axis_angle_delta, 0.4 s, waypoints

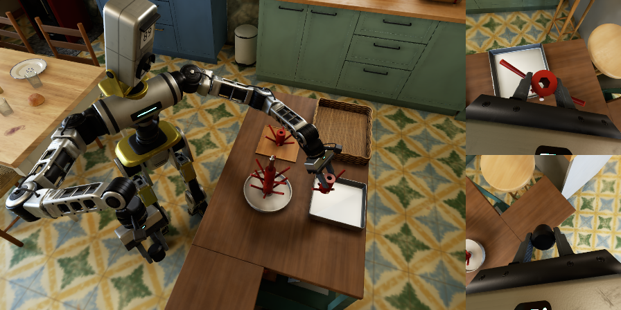R 557 -216 349, 45 0 -89, 10 -99 5, 40. L 651 424 207, 62 11 -78, 17 -98 0, 43. Base. Camera 909 -210 1119, -50 37 -78, 61 79 -2

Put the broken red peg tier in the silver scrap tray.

right position: 0.0 0.0 0.0; gripper: 3.2
left position: 1.3 5.7 -7.6; rotation: 0.03 -0.01 1.00 7.4; gripper: 3.1
base: 0.0 0.0 0.0
